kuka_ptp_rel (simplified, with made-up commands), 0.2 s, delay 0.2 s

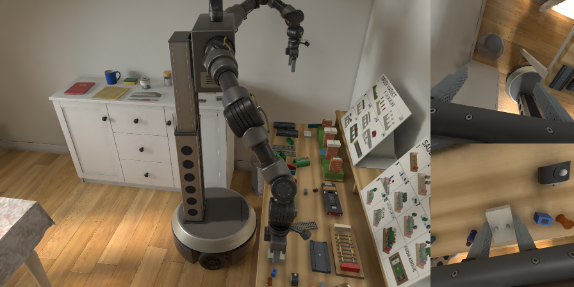R joints 63 77 -123 58 -33 22 -89, 277 -763 824, 0 0 -100, -10 -99 0, 35. L joints -56 131 32 106 -55 13 140, 482 439 1060, 0 0 -100, 0 -100 0, 110. Torso joints 854. Base. Camera 137 -1453 1716, -6 84 -54, 100 6 -3

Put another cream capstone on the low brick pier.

R: PTP_REL {A1 4.72, A2 1.37, A3 3.06, A4 7.28, A5 -6.77, A6 -6.09, A7 2.15}
R: GRIP(25.5)
L: PTP_REL {A1 -0.23, A2 0.31, A3 0.09, A4 -0.33, A5 0.05, A6 0.19, A7 0.03}
